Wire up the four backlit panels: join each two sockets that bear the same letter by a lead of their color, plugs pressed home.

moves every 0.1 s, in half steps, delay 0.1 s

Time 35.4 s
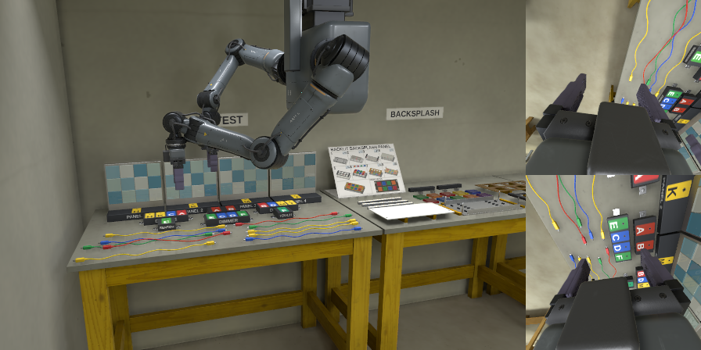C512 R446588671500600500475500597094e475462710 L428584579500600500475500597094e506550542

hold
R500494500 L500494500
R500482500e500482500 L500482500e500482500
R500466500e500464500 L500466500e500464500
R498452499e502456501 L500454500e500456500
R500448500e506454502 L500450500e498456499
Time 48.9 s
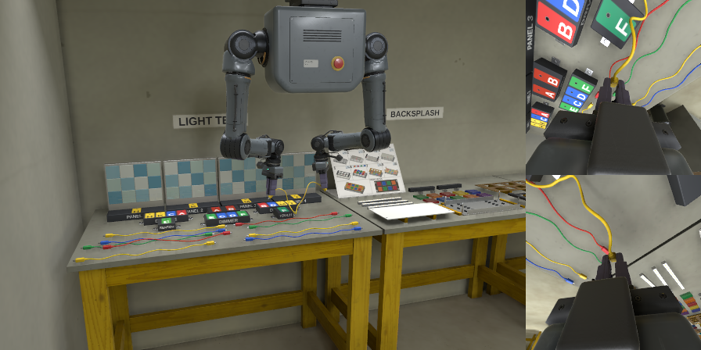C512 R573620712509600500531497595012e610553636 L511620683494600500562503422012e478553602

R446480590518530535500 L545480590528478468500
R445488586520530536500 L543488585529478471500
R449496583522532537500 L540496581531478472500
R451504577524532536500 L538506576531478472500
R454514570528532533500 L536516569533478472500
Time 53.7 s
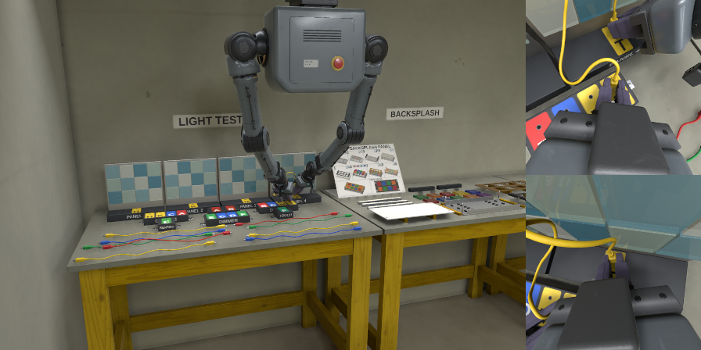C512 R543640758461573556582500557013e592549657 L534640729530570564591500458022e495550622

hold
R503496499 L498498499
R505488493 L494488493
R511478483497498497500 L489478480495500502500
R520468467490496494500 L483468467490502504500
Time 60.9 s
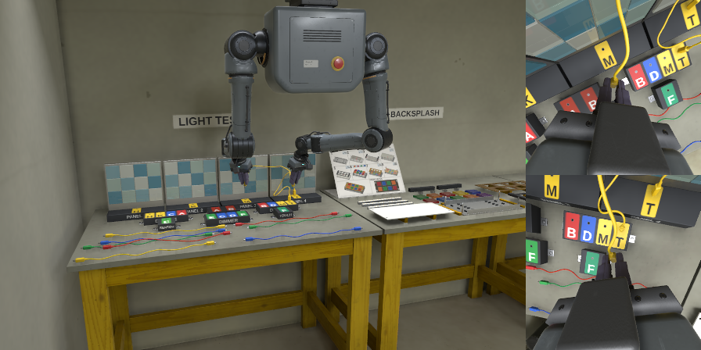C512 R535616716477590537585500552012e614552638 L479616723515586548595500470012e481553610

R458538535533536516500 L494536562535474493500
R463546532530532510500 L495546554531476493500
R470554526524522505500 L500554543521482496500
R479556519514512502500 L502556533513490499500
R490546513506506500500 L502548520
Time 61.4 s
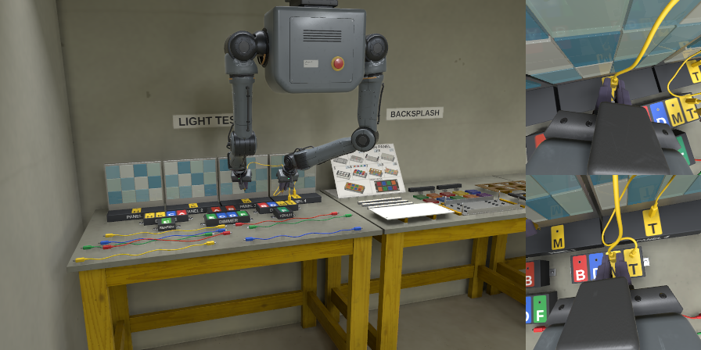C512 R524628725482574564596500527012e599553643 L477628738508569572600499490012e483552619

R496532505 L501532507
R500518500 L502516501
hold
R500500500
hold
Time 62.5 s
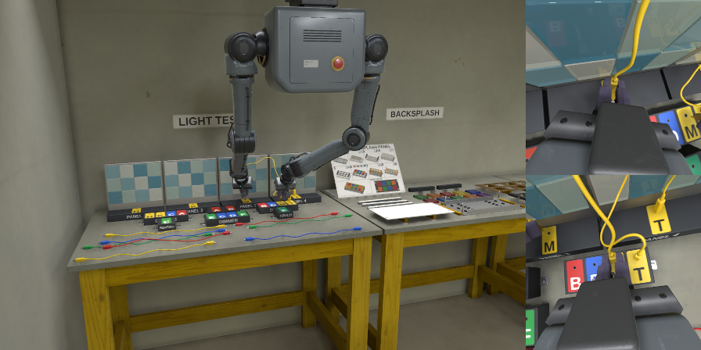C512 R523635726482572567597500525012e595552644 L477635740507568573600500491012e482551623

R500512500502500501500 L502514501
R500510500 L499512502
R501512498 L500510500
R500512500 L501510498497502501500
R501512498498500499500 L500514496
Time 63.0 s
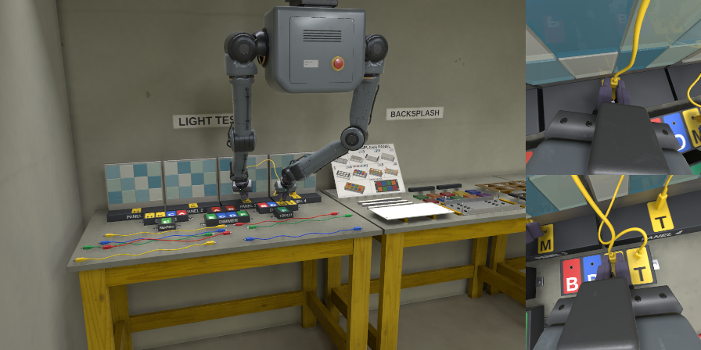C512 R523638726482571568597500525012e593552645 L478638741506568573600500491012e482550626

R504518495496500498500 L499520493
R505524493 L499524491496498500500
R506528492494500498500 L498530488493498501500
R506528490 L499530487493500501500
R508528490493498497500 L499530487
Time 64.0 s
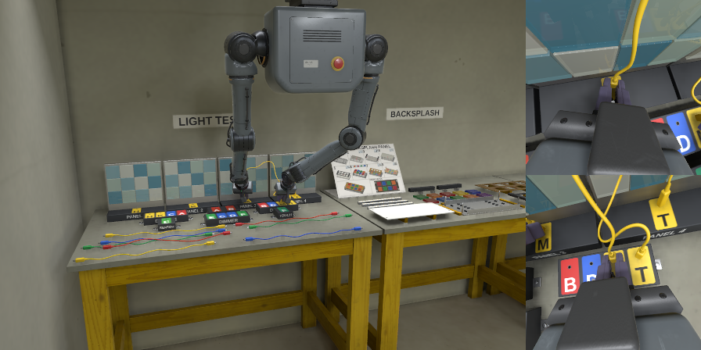C512 R523639726482570569597501525012e592552645 L478640740506568573600500491012e482550627

R500498500498500499500 L498498499
hold
hold
R500498500501500498510 L500498500500500500510
hold
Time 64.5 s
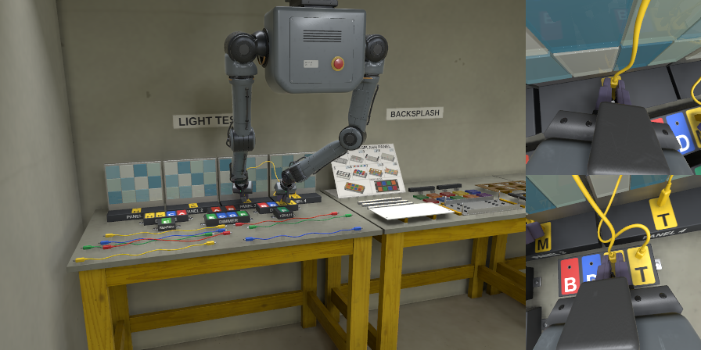C512 R523639726482571568597500525012e592552645 L478640740507568573600500491012e481550627

hold
hold
hold
L499502497
R501500498 L499500497
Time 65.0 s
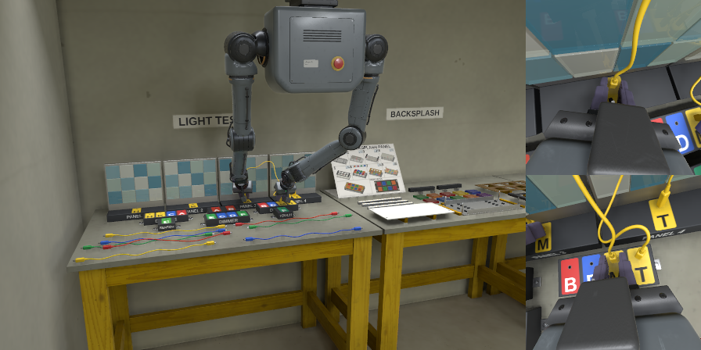C512 R523639726482571568597500525022e592552645 L478639740507568573600500491022e481550627

R502492496 L498492495
R506484490497500501500 L499480487497500501500
R512476481492498499500 L500464474493500501500
R519468475484494496500e554506490 L499450461486502503500
R528466475475486492500 L497448454474510505500
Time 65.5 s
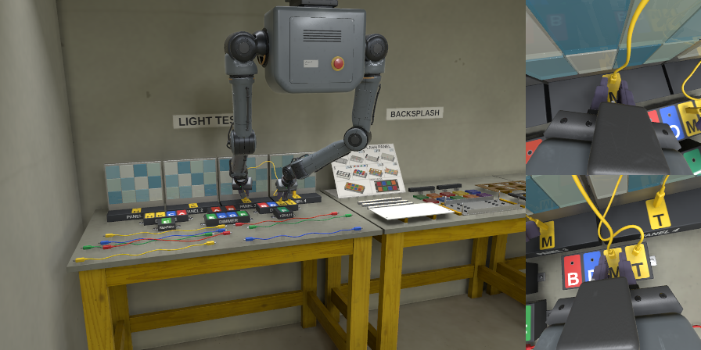C512 R525634722482575563596500527022e600553642 L477631735506572569600501490022e483552616

R533470479468476489500 L497450449467516506500
R537476485465468486500 L496456446466522510500
R541484484466462484500 L500466442467526512500
R545490484468460483500 L499474439466528514500
R548496483469462481500 L500480437468528515500
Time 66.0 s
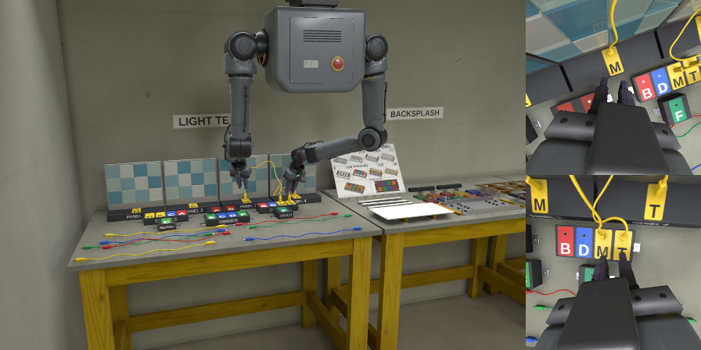C512 R536628717480593531583500555022e612553641 L477620719510591541595504469022e479553609

R549500486471462477500 L499486435469528518500
R550504484471460475500 L500492433468528519500
R552508485472460473500 L500498433468530519500
R554512483475460472500 L500502433470530520500
R554516483476460469500 L500508431470530520500
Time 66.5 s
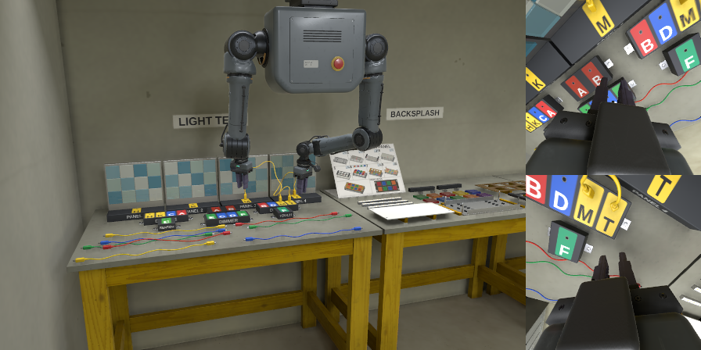C512 R551629713498600502557500582022e605553645 L477618701499599512582508443022e476553606

R555518482480462466500 L500514431469530522500
R555520482483462467500 L499516435471528523500
R558522480486460466500 L498522436473528524500
R556524480488460465500 L500528437473528524500
R555524482491462464500 L498532441473528524500
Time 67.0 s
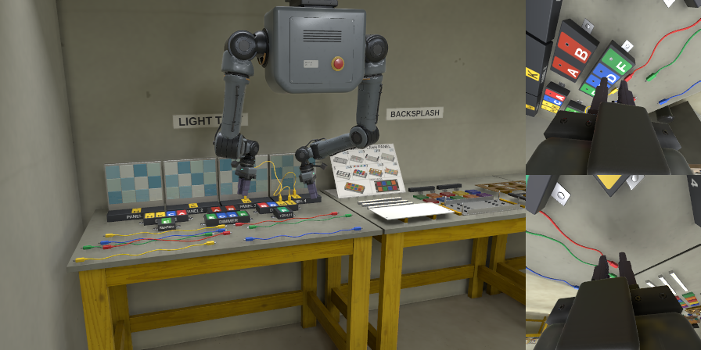C512 R566634708532594493522500598022e606551655 L477623682477597489561505421022e469552605

R556524480496462464500 L499538445477528525500
R555526477497462464500 L496544451478526528500
R551528476500462463500 L495548455480526528500
R548524479502464464500 L496550462482526527500
R541520480503470471500 L493548469488522525500
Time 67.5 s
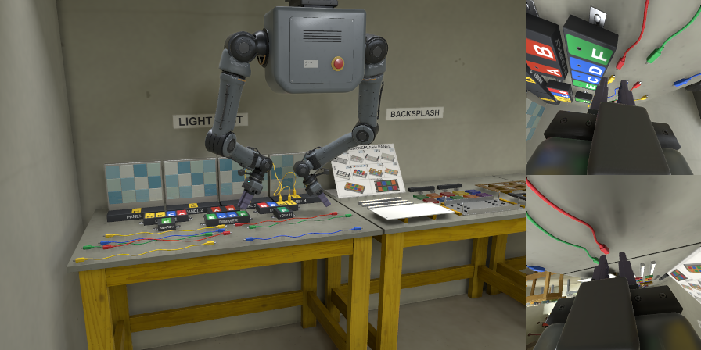C512 R580641703561579507489500599022e609548662 L476634670451585479540501409022e462550611

R533518483503474477500 L496540479492518520500
R522512489502482486500 L498528488495512513500
R509506495503492493500 L498516495497506507500
R503502497
L501502498
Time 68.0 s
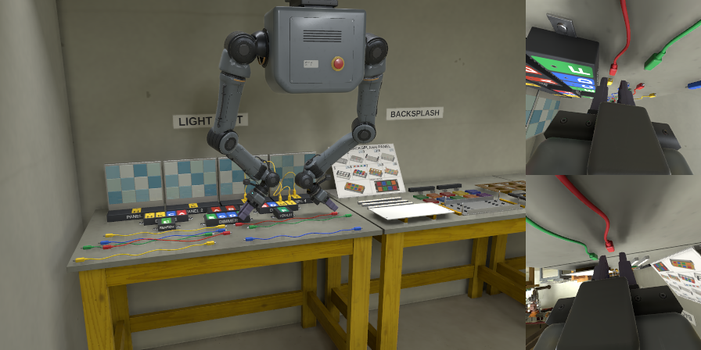C512 R586644699570568521472500596022e608547665 L475642666437575481529500404022e463549621

hold
hold
L497500501
R498502499 L494500500
R497510497 L492504499
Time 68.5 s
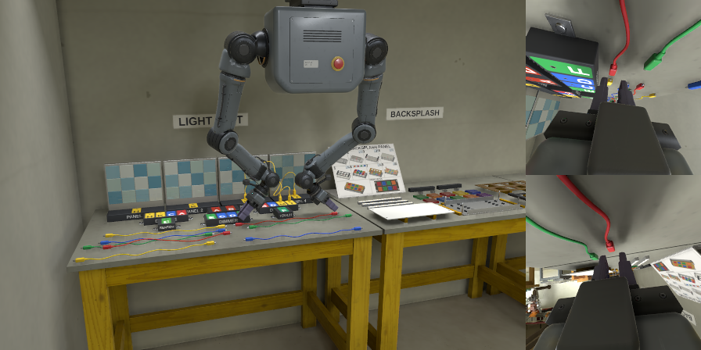C512 R586644699570568520472500596022e608547665 L474642665437576481529500404022e463549621

R497514497 L492510499
R498516499 L496518500
R497516501 L500522500
R498512499 L502522501
R501508498 L500520500
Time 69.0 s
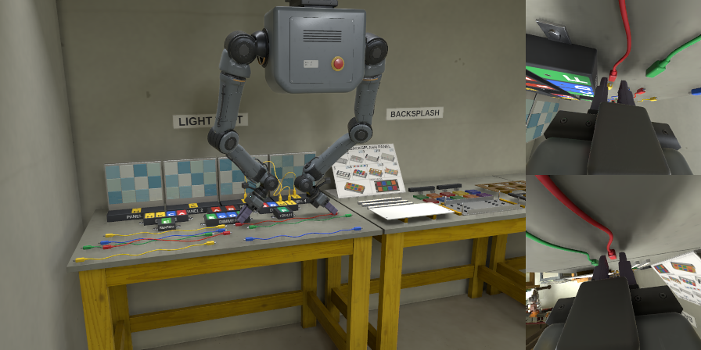C512 R586648699570568520472500596022e604547666 L473647665437575481529500404022e464549624

R502504501 L500514500
R500502500 L500508500
R498502499
hold
hold
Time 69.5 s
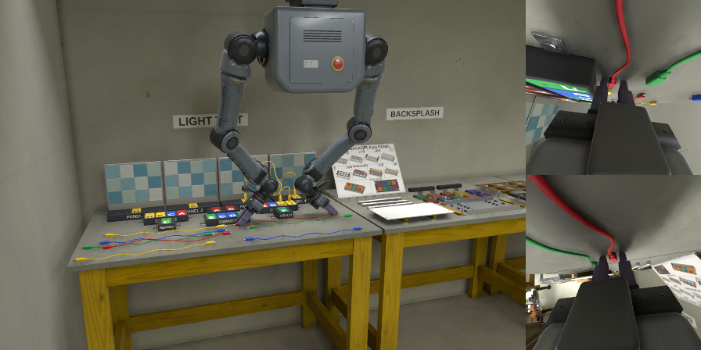C512 R586649699570568521472500596022e603547666 L473649665437576481529500404022e465548625

R500500500500500500478 L500500500500500500478
hold
hold
hold
hold
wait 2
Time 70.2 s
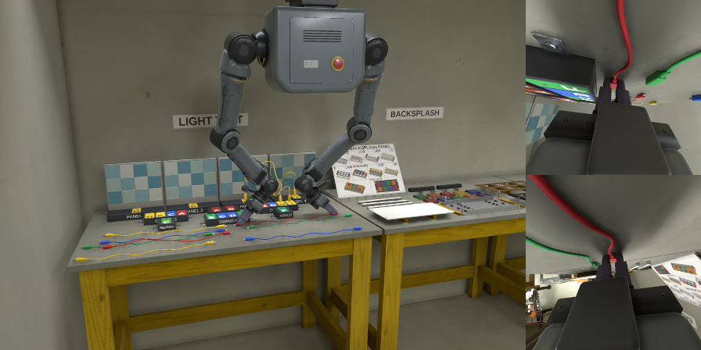C512 R586649699570568520472500596012e603547666 L473649665437576481529500404012e465548625

hold
R493494501498502504500 L500492500502500496500
R486486503497504507500 L499482502503496493500
R474474505497510514500 L498466506505492487500
R463462506495516522500 L499452508508490480500
R445450512494520530500 L495438513513486473500
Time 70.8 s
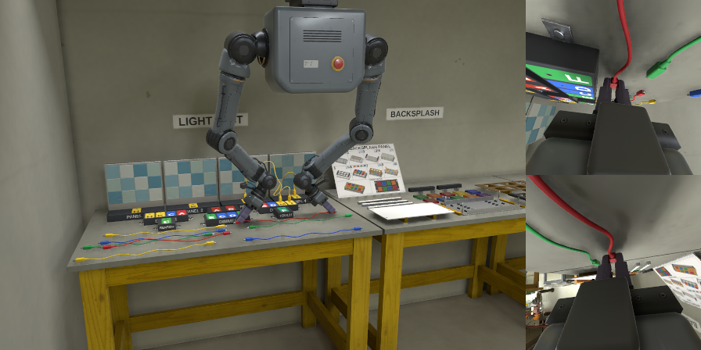C512 R582646699566573516476500597012e606547665 L473645666443580481532501405012e461549620

R429442516496524535500 L492428520521484470500
R421438519499526539500 L488428530526484468500
R415440521500526541500 L487432536530482469500
R415444521503528540500 L487438538532482470500
R411450522507528542500 L485444541534480471500
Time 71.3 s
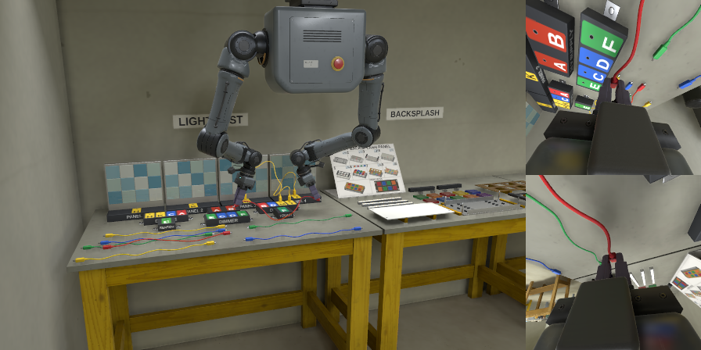C512 R563630704539592502499499600012e607551654 L471626673470595494546509412012e457549598

R408456523509528541500 L484454545531478472500
R408460523509528541500 L484462550529478471500
R410466524509528541500 L483470551527478470500
R413474523511528541500 L481476551526478468500
R417480524514528540500 L482486549524480467500
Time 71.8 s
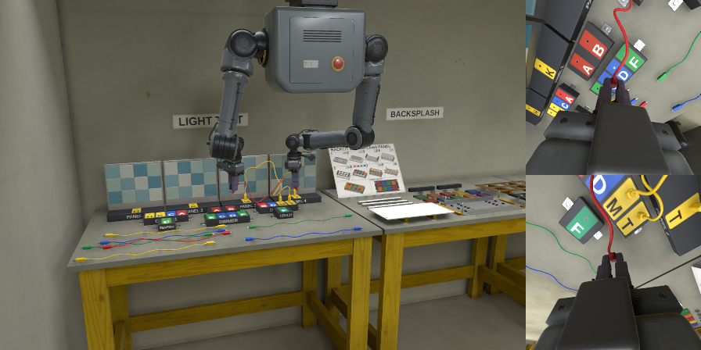C512 R538618710501600503527497596012e599552647 L466614685496598519567516427012e469551590

R418488520516526539500 L482496549524480467500e538508535
R421498519516526539500 L482504549525482465500e515504537
R426506517519528538500 L484512545526484463500e505502535
R435518516522528537500 L487522542527484466500e500500526
R441528512522526535500 L488532539528484468500e499500519
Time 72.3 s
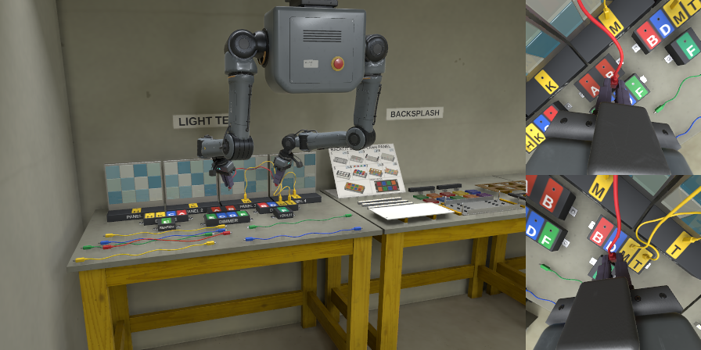C512 R516616716468592521553499585012e601552647 L461614699523587544583506444012e479553599

R449540514524524531500 L490546535530484475500
R454550511524522527500 L492554531527486481500
R468556510517516518500 L496560524520490489500
R477558508510508508500 L499560519510494496500
R486544507 L502546512504496500500
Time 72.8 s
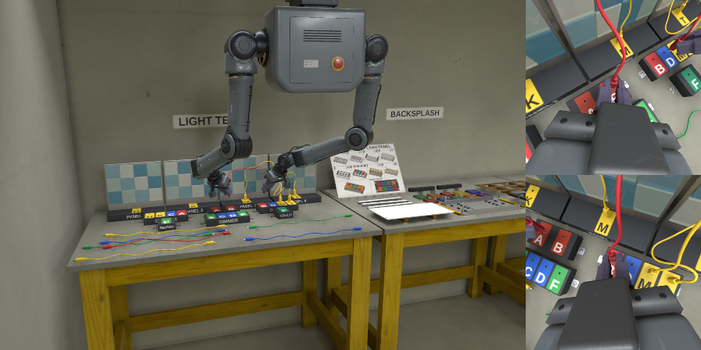C512 R501629719452574547570501571012e595552647 L459628708533566567590500456012e476553606

R495530502502500501500 L502528505
L502514501
R501506498
hold
R500500500
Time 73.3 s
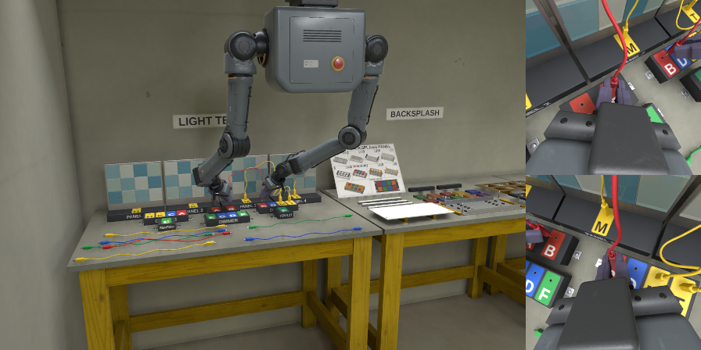C512 R500634720452573548571500571012e592551648 L459634710532565569591500458012e475553608

R500500500
R500506500 L500506500
R500510500 L500510500498500499500
R499512502 L497512501
R499512502 L498514499
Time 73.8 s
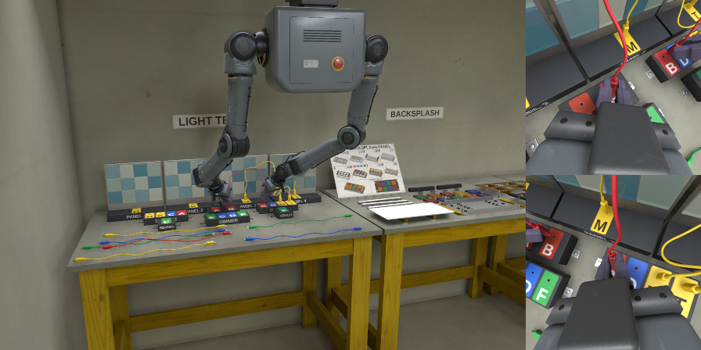C512 R500636720452573548571500571012e591551648 L459636710532566568591500458012e474553609

R500512500 L500512500
R501510498 L503510499
R502510501 L500510500
R503512499498500499500 L499514497
R506518496497500497500 L500518494497500501500
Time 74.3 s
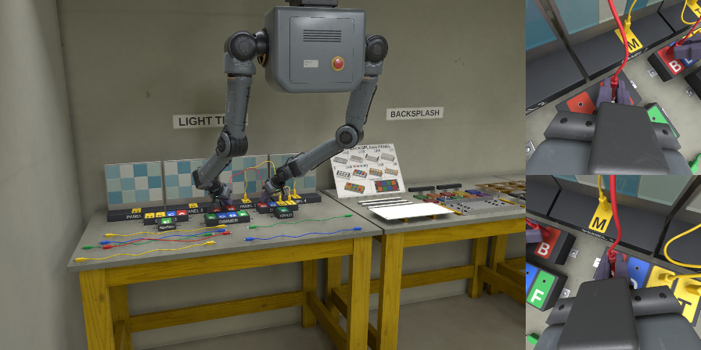C512 R500639720451573548570500571012e590551649 L459638710533565569590500457012e473552611

R507524494 L499522491495500502500
R509528493497500497500 L500528489
R510528491496500494500 L499528487493500501500
L499528487
L499526487492498503500
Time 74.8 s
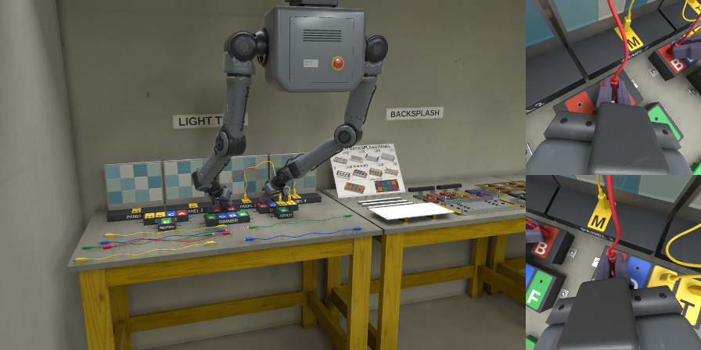C512 R500640720451573548570500571012e589550649 L459640710533565569590500456012e471552612

R507522494495502496500 L500520489492498503500
R506514496497502497500 L500512494493498501500
R503506499497500497500 L500504496496498500500
R500500500498500499500 L498498499
R500498500 L498496499498498499500
